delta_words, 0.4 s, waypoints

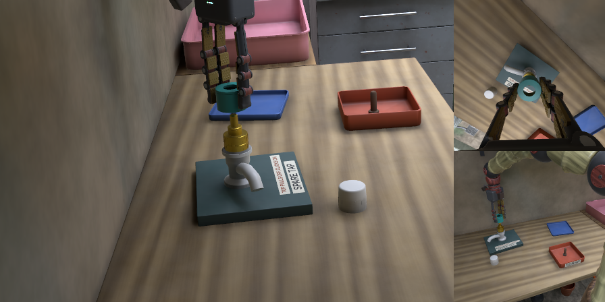R -27 377 1128, -1 100 0, -63 0 77, 49. Camera 559, -4 39 92, 100 9 0

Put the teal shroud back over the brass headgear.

R down 26 near 1 close 2
